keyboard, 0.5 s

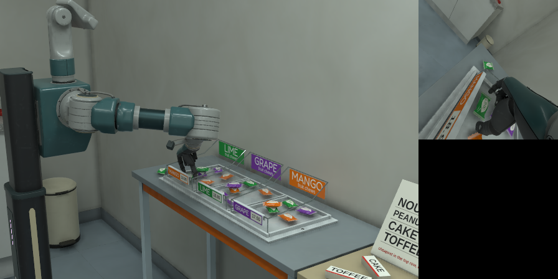R -84 684 2043, 18 98 11, -52 0 85, 48, tips 15 4 124, 14 91 125, 6 44 66, -10 42 59, -22 40 54. Base. Camera 713, 0 26 97, 100 1 0

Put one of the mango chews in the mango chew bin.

> d37 r32 s33 e32 x14 thumb 0 7 0 index 0 -8 0 middle 0 -1 8 ring 0 -2 7 little 1 -1 6
